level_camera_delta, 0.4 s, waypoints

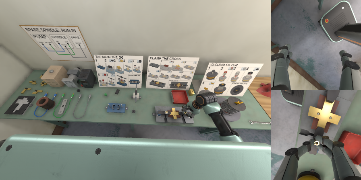R 381 670 222, 0 100 0, -30 0 95, 0, tips 0 -11 145, 12 7 146, -12 7 146. L -328 777 -2, 0 100 0, 75 0 -67, 126, tips 0 75 145, 12 -74 147, -12 -74 147. Base. Camera 1609, 0 84 54, 100 0 0

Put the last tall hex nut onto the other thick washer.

R497499500500599500499t500509496i500493497m500492497 L500500500500500500500 B500500500
